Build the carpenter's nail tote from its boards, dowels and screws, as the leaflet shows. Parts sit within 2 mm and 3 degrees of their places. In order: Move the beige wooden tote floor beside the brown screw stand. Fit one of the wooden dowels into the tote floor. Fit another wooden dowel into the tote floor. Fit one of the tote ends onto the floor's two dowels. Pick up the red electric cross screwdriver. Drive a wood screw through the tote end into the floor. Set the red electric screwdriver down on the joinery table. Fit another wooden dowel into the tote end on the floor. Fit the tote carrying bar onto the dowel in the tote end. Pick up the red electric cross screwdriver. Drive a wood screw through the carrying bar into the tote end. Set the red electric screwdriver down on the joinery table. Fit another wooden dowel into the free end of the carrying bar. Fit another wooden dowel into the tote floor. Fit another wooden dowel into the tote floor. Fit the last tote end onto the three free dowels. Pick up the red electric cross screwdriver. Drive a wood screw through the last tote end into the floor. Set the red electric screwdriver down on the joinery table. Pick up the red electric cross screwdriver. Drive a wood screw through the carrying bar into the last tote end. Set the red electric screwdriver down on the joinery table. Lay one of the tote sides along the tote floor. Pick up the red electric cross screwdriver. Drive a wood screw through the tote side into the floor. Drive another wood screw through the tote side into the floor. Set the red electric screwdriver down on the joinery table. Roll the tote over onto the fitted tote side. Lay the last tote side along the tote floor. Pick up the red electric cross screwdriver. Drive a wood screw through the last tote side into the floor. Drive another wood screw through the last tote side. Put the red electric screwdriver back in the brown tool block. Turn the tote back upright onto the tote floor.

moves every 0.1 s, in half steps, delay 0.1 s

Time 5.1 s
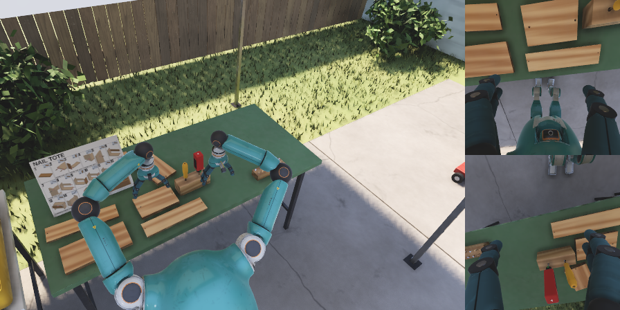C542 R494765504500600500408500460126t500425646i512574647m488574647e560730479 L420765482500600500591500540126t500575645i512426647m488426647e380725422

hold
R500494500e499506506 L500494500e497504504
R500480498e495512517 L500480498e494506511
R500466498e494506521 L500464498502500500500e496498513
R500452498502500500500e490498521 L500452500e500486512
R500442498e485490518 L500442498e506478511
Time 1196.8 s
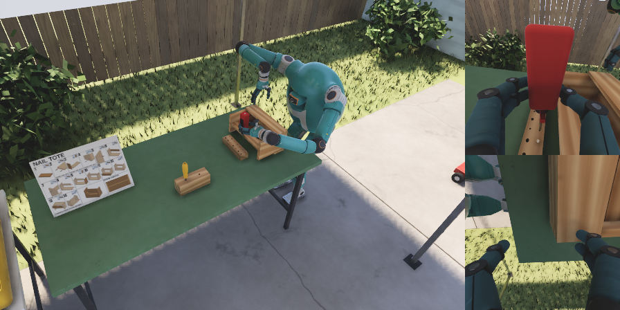C542 R560783703500600500417500444106t500438646i512561647m488561646e525726769 L530779619436521574575499566035t500528645i512476645m488476645e637788593

L500520500e504508503
L500506500e500502502
hold
hold
L500510500
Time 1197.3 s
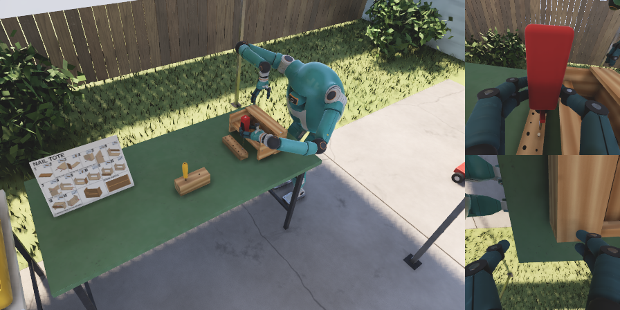C542 R560783703500600500417500444106t500438646i512561647m488561646e525725769 L530782619436521574575499566035t500528645i512476645m488476645e637789594

L498518498
L499520496
L500516498
L500510500
L500506500
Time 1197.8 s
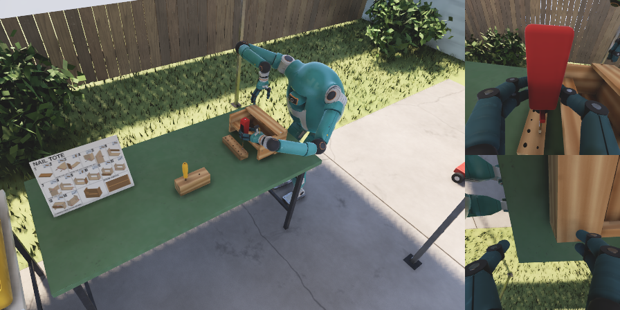C542 R560783703500600500417500444106t500438646i512561647m488561646e525725769 L530787618436521574575499566035t500528645i512476645m488476645e637791595

L498504502
L498504502
L500504502
L502506500
L500506500
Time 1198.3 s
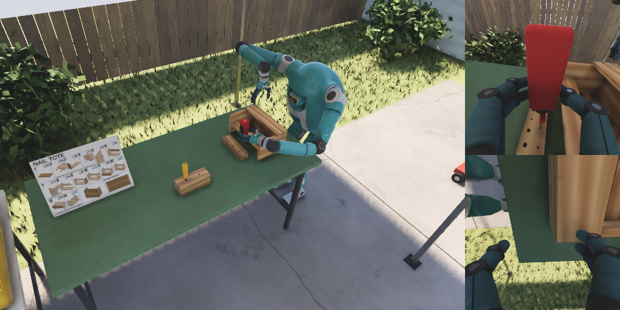C542 R560783703500600500417500444106t500438646i512561647m488561646e525725769 L530788618436521574575499566035t500528645i512476645m488476645e637791596

L500510500
hold
hold
L500498498
L500482500
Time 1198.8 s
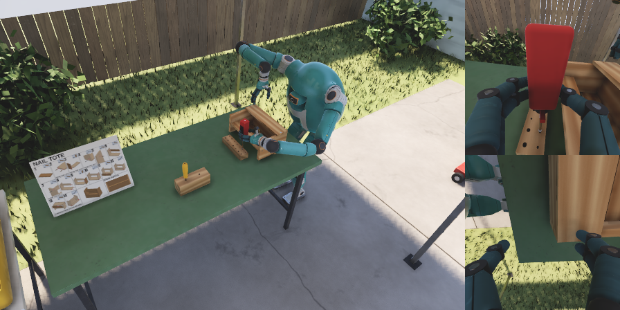C542 R560783703500600500417500444106t500438646i512561647m488561646e525726769 L530789618436521574575499566035t500528645i512476645m488476645e637791596

L500472500
L500468500500500502500
L500470500
L500470500
L500468500
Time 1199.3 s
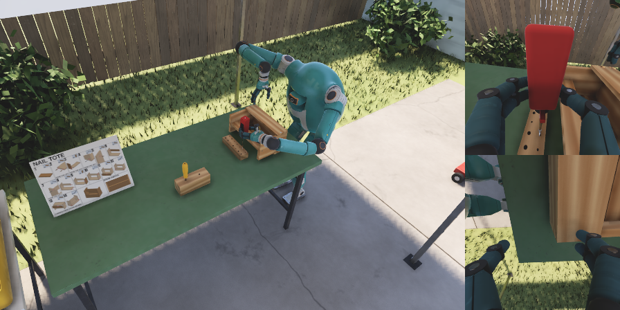C542 R560783703500600500417500444106t500438646i512561647m488561646e525725769 L529782618436521574575500566035t500528645i512476645m488476645e636788594

L502468500
L502468500
L500470500
L500480500
L500492500
